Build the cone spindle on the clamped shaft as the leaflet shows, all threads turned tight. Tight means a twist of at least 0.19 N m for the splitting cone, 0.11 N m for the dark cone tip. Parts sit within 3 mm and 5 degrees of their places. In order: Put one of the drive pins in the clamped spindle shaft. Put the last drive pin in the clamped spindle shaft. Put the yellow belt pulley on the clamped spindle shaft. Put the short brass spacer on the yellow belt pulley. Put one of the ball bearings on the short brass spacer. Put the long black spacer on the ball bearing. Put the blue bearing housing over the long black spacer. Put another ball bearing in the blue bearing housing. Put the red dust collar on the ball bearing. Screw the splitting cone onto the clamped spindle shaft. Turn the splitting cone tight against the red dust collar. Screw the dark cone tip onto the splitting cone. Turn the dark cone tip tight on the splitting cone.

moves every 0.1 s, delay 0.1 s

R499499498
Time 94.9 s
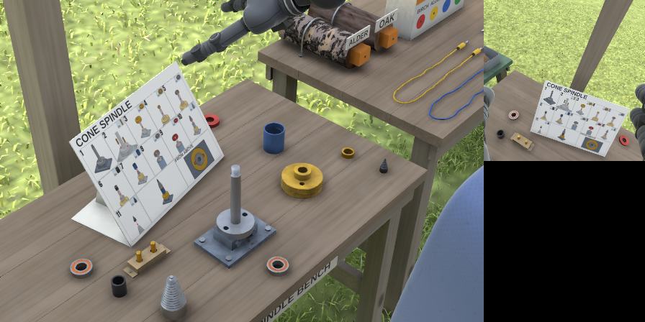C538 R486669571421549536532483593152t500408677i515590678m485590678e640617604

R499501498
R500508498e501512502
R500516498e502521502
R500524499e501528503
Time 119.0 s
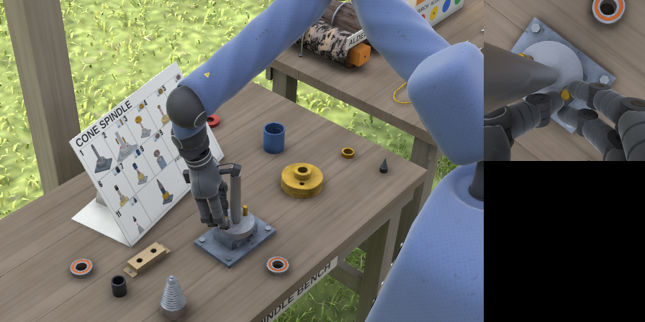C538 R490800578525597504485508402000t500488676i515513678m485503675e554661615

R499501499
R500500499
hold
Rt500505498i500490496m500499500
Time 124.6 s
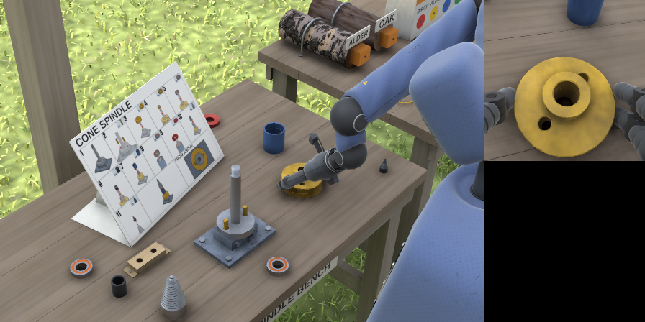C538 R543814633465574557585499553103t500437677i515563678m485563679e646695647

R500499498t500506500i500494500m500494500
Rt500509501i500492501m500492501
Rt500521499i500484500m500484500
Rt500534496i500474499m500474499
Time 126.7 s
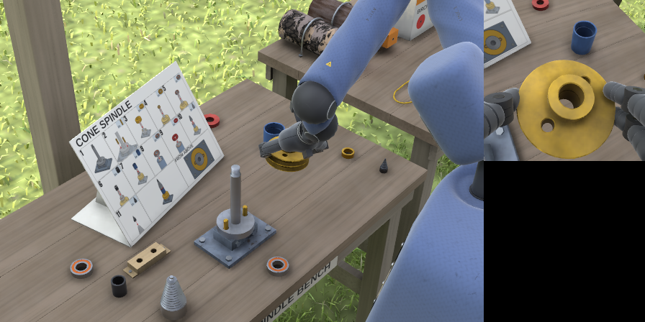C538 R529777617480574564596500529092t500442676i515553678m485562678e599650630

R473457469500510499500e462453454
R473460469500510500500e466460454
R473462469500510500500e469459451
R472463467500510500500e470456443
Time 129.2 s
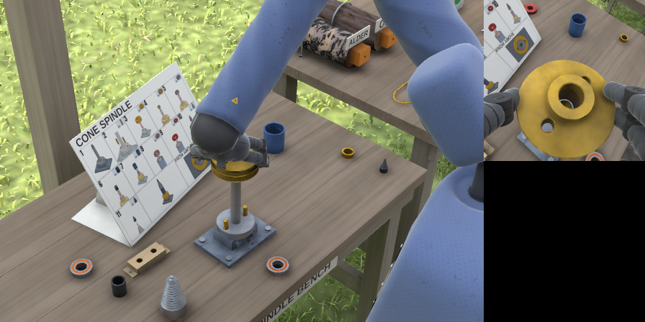C538 R497758582515573567599490488092t500442676i515553678m485562678e546611555

R501510498
R501509498
R500509498e490508501
R499517498e485514502
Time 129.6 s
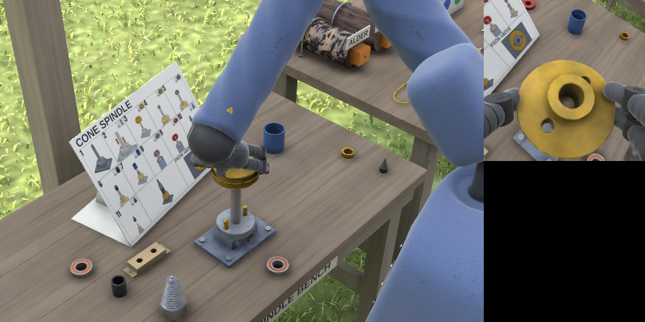C538 R497762582515573567599490488092t500442676i515553678m485562678e543613556

R499527497e480521504
R500534498e477526506
R500536498e476528506
R499537497e475530506
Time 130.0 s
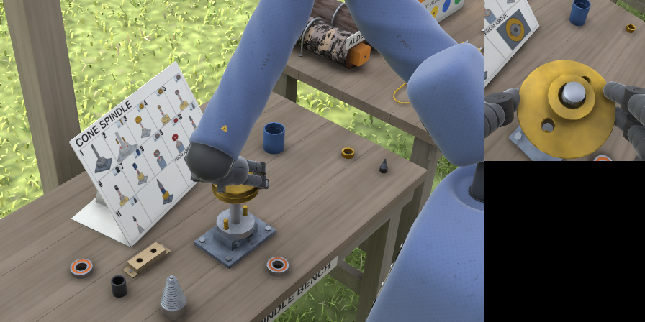C538 R497777582516573567599490488092t500443676i515553678m485562678e534623558

R499536497e476531505
R499529497e481526504
R500521497e486520503
R500513497e491514503
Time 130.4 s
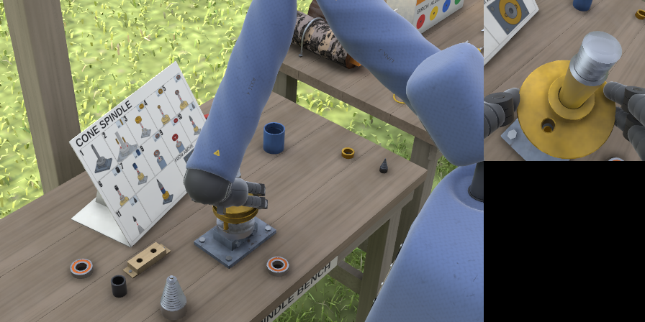C538 R497790582516573567599490488092t500443676i515553678m485562678e525634559

R499509498e493510502
R499510498e493512502
R499513497
R499512497e493516508
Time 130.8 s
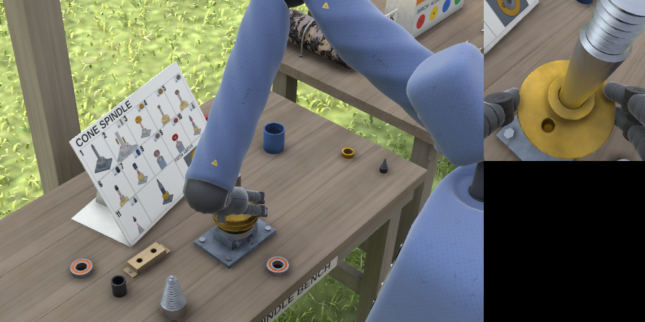C538 R497796582515573567599490488092t500443676i515554679m485562678e522639560

R499507497e496515512
R500503498
hold
hold
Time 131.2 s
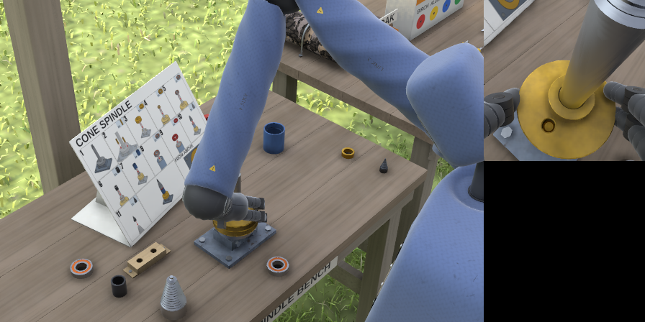C538 R497799582515573567599491488092t500443676i515554678m485562678e521642563

Rt500527497i500483498m500471498
Rt500509500i500494500m500490501
R499497498t500499500i500501500m500501500
R500496498t500498500i500502500m500502500
R500496498t500497500i500504500m500502500
R500496498t500496500i500505500m500503500
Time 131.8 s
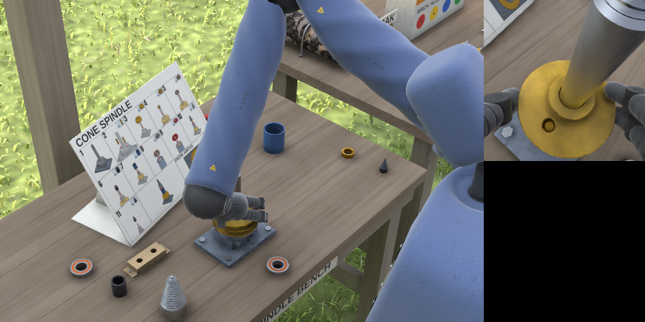C538 R497798582515573567599491488097t500440676i515555679m485566678e522642563

Rt500488500i500513500m500509500
R500497499t500490500m500510500
Rt500494500m500505500
Ri500503499m500498500
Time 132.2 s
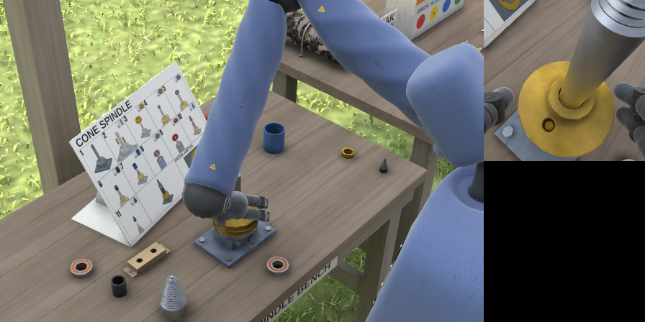C538 R497798582515573567599490488118t500430677i515567679m485575678e522641563

Rm500494500
Rm500494500
hold
R501499500
hold
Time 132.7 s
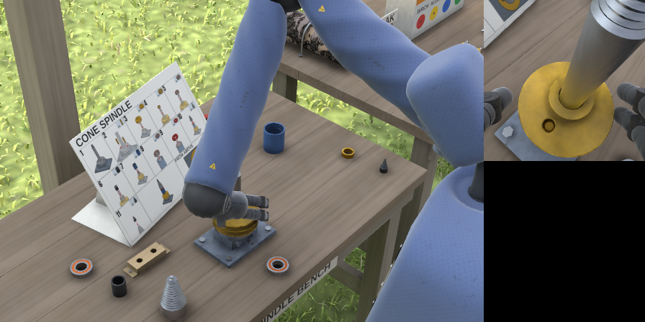C538 R497798582515573567599490488116t500430677i515568678m485569678e522641563

hold
hold
R499487493
R498473490
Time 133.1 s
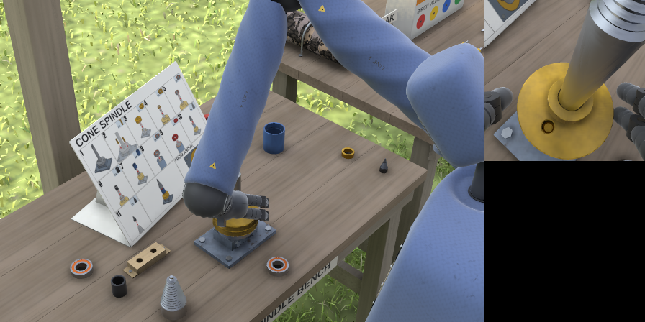C538 R497798582515573567599490488116t500430677i515568678m485569678e522641563

R498459497499498501500
R501455511498497501500t500503500i500495500m500496500e535463510
R508459529497497502500t500511500i500488500m500489500e543465522
R515470542497497501500i500487500m500489500e546473533
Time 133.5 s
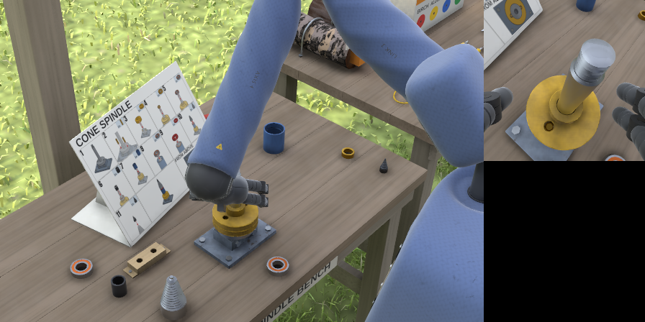C538 R496783582513574566599491491115t500430677i515568678m485568678e531629564

R520480549497497501500t500509500i500488500m500488500e547482540
R524486550497497501500t500505500i500488500m500488500e548488541
R529490548498497502500t500505500i500488500m500488500e549491541
R532493546498497502500t500506500i500488500m500488500e550494540
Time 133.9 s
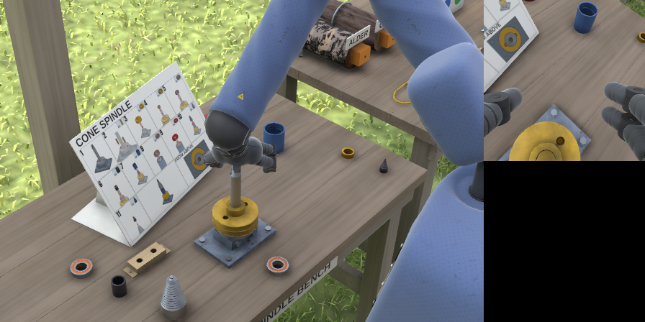C538 R504774602509577563600492495088t500442677i515552678m485553678e552620579

R535497544498497501500t500508500i500488500m500488500e551498540
R537499543498497501500t500511500i500488500m500488500
R537502537498497501500t500512500i500495500m500489500e557510545
R536503533498497501500t500512500i500495500m500495500e562519551
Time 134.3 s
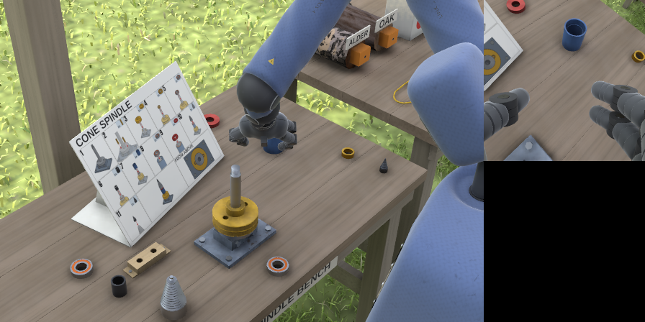C538 R520773623504580560600495501061t500453677i515536678m485537678e580619600

R536505530498497501500t500512500i500496500m500496500e563525550
R537506528498497501500t500504499i500495499m500495499e564528546
R537508526498497501500t500513496i500486497m500487497e565531542
R537509523t500504500i500498500m500497500e565535539
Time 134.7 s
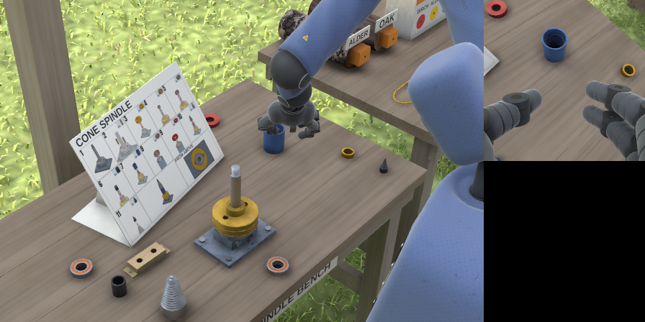C538 R535776636500582557600496505044t500464676i515531677m485530678e608629619

R538510522499498501500t500513498i500493499m500493499e568538534
R537511521498497501500t500497502i500506502m500506502e570539528
R538513520498497501500m500506501e570540523
R537515518498498501500i500506501e569545520
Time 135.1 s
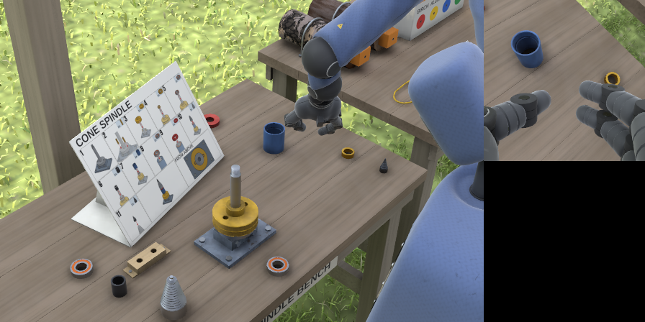C538 R549780645497583555600498509029t500473675i515526677m485525677e629640629

R536517516498498500500e567548516
R536520515498497500500e566550511
R535525515499497501500e565552507
R532531514498497501500e559554504
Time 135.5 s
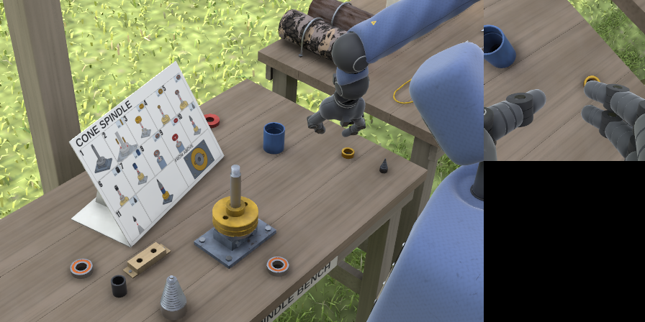C538 R564788653495585552599499513041t500467676i515531678m485531678e657659635

R524530512e546550503
R513524509499499501500e531542502
R504513504500499501500e518528501
R500504500e509517501
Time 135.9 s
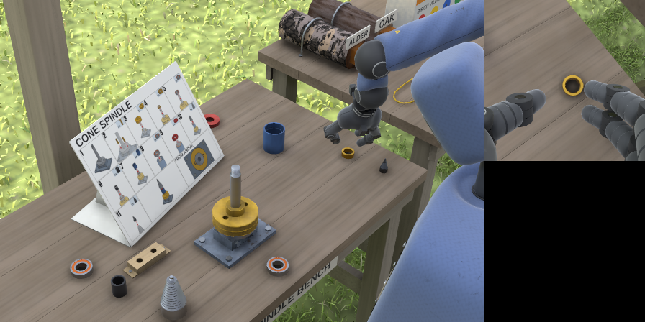C538 R574800659492587549599500515041t500467676i515532678m485532678e675678637

hold
R500498499500500500500
hold
hold
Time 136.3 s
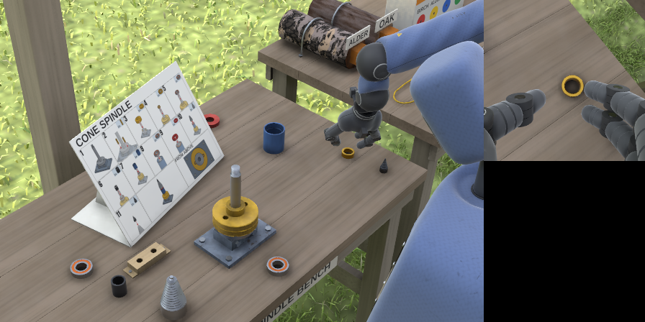C538 R575802659492587549599500516041t500467676i515532678m485532678e677681637

R500501502497500499500
R500503505492500499500e510514499
R501506509488500498500e515520499
R502508511485500498500e512523500
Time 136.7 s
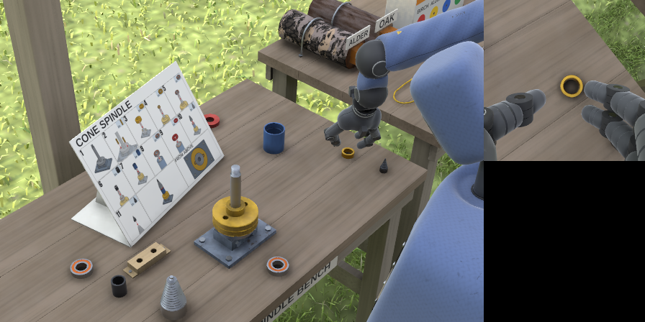C538 R575803661493589545599500516041t500467676i515532678m485532678e679683637

R502508512484500498500e505523502
R502509512483500497500e500519504
R502511511483500497500e495516505
R501512510483500498500
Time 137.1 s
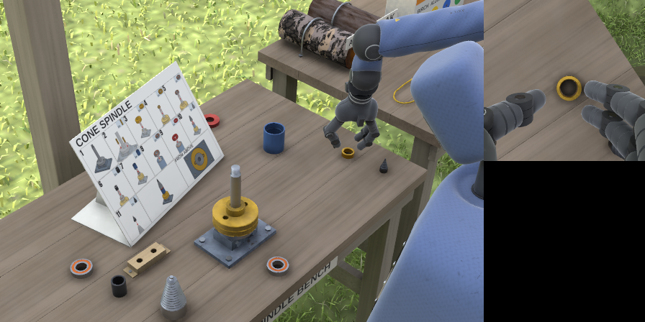C538 R576808666497598520599500516041t500467676i515532678m485532678e680692638

R500513506486500498500
R499513503489500499500m500499500
R500512500494500499500t500505499i500496499m500496499
R501509499t500502500i500498500m500498500
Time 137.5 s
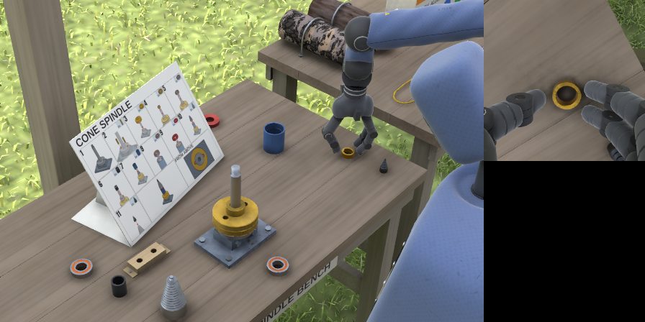C538 R576814668499600502599500516041t500467676i515532678m485531678e676693640

R501505499500500500500t500507498i500495499m500494499
Rt500499500i500501500m500500501
Rt500499501i500500501
Rt500501501i500498501m500497500
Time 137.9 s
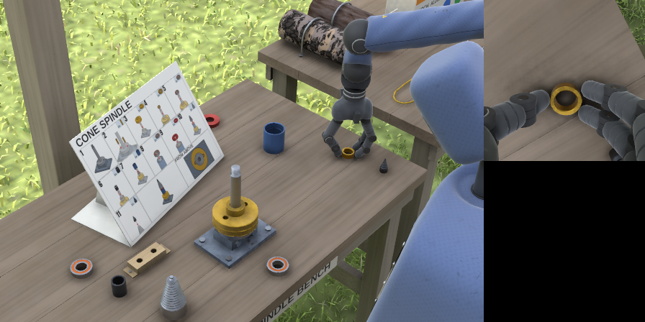C538 R576817668500600500599500516034t500471676i515529677m485528678e675694641

Rt500503500i500496500m500495500
Rt500504500i500495500
Rt500504500i500495500m500495500
Rt500499500i500495500m500501500
Ri500495500m500501500
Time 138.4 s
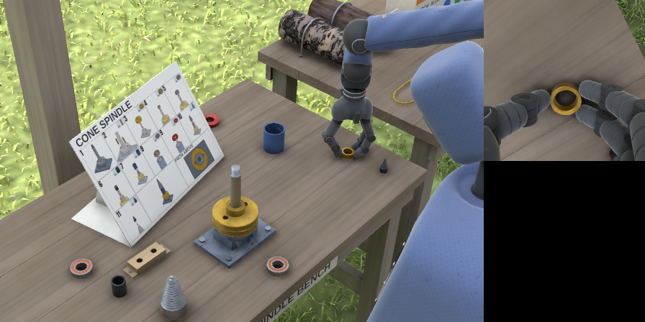C538 R576817668500600500599500516029t500473677i515525678m485524678e675694641

Rt500505499i500497499m500496499
Rt500515495i500491497m500488496
Rt500524491i500484494m500482494
Rt500525490i500482493m500481493
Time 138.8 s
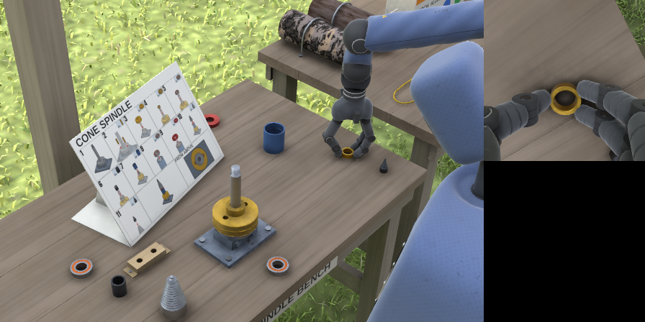C538 R576817668500600500599500516025t500475676i515523678m485523678e675694641

Rm500481493
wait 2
R498489497
R496478494
R489468487
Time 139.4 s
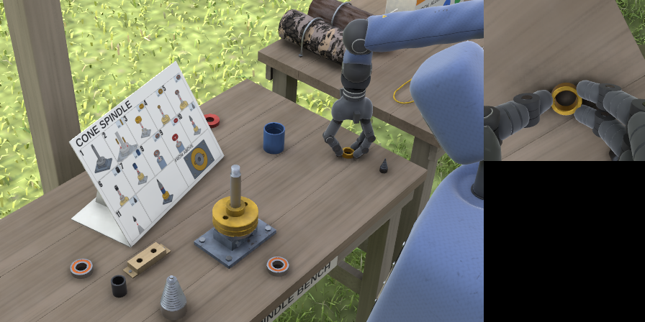C538 R575814668500600500599500516025t500476676i515523677m485523678e675693640

R481464479500499500500e489485501
R473463472e482480502
R469464467500498500500
R468467465
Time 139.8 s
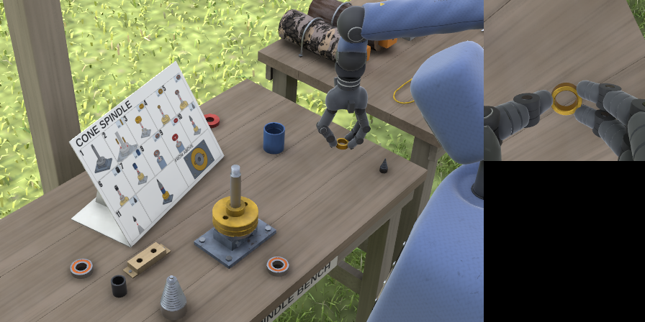C538 R569802661499600501599501517025t500476676i515523677m485523678e672688640

R468468465499499499500
R467470465499499499500
R467471464499498500500e468472500
R466472463e467465497
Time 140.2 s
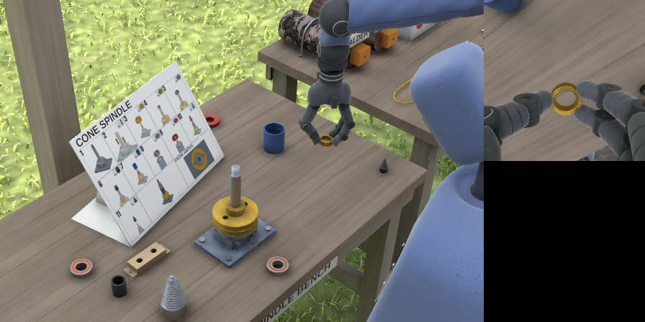C538 R555789646500600501598500519025t500476676i515523677m485523678e661680642

R466471463500499500500e465467496
R466473462500499500500e466476497
R466474463499498500500e467480497
R466475463e464474493
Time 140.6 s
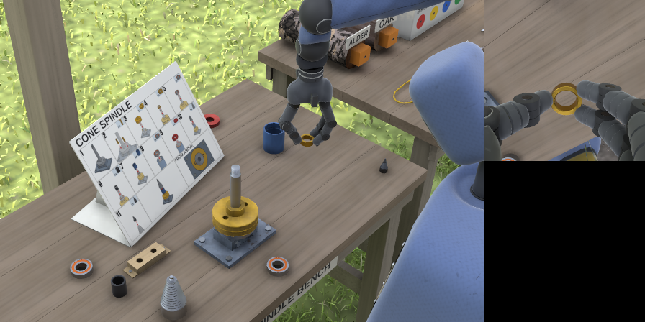C538 R541778631500600501598500521025t500476676i515523677m485523678e646666640

R465475462500499500500e463467489
R465475461500499500500e463470488
R465476462500498500500e465479491
R465477462e464484491
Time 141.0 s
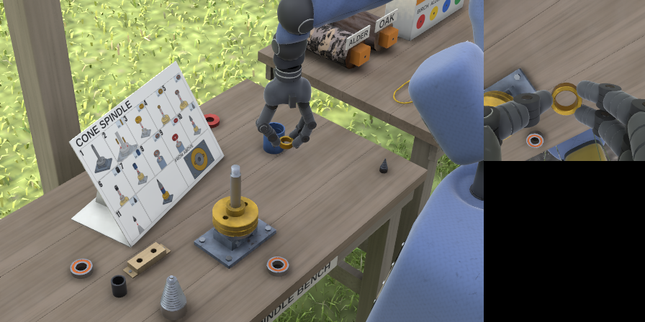C538 R525767613500600501597500523025t500476676i515523677m485523678e625651634

R464478462499499501500e462486490
R464480461499499501500e462486488
R464481461500498500500e461487488
R465485461e461490488
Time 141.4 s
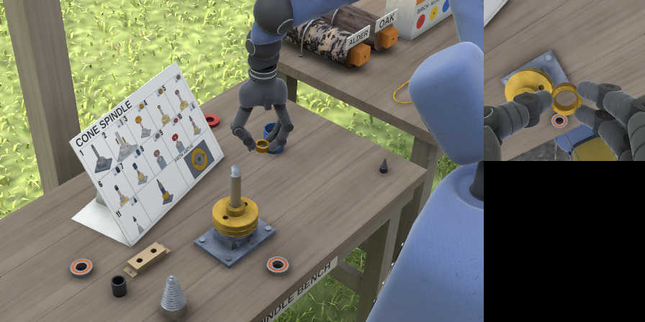C538 R510759598500600500597500525025t500476676i515523677m485523678e608644629

R469490465e465493488
R478498475499499501500e475499493
R486504485
R494504493
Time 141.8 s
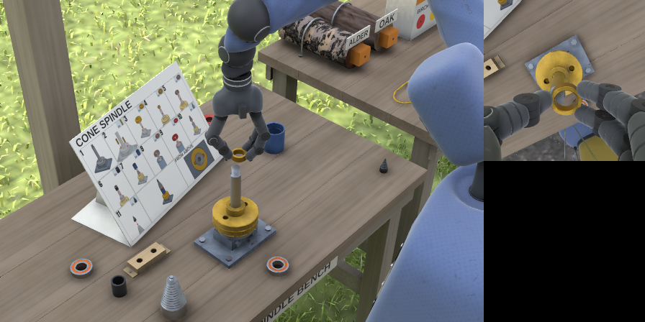C538 R499756586500600501596500526025t500476676i515523677m485523678e597641625

hold
hold
R500498498
hold
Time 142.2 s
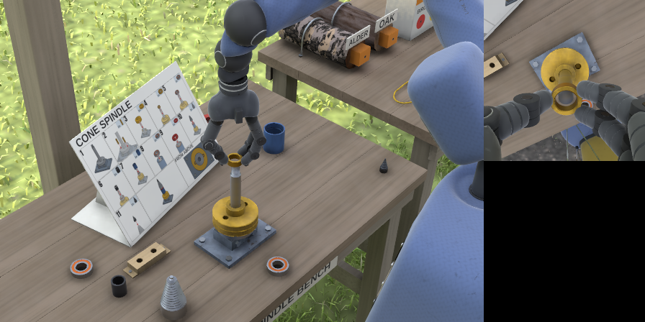C538 R497758584499600500596501527025t500476676i515523677m485523678e595642625

hold
R501502496500500499500
R501506495500500498500
R501511495500500498500
R500513497
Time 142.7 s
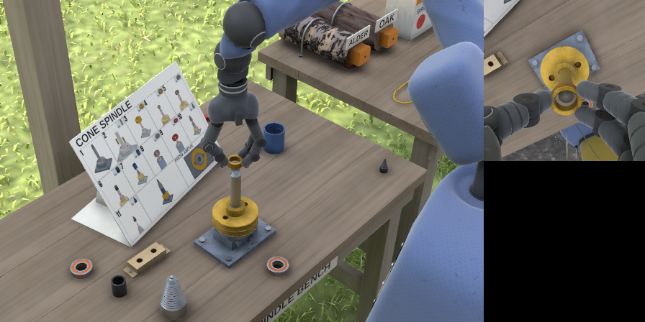C538 R498759583501600500596499527025t500476676i515523677m485523678e594643625

R500513498
R500510499
R501509499
R500511498
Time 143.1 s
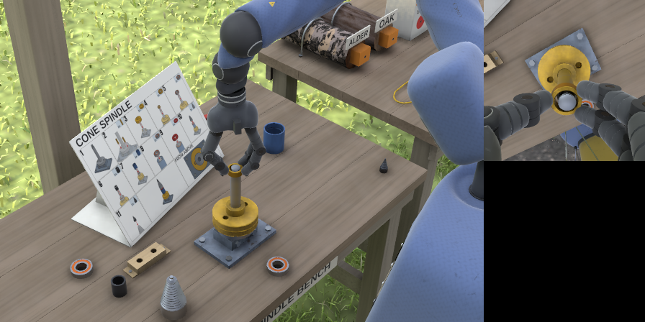C538 R497765583502600500596498527025t500476676i515523677m485523678e591646626

R500519498e495511504
R500528499e492516506
R500533499e492520508
R500534499e491522508
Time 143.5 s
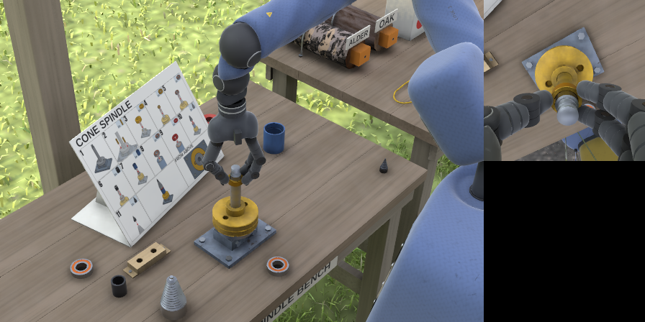C538 R498775583502600500596498527024t500476676i515523677m485523678e588652628

R500530498
R500524499
R500516498
R500509499
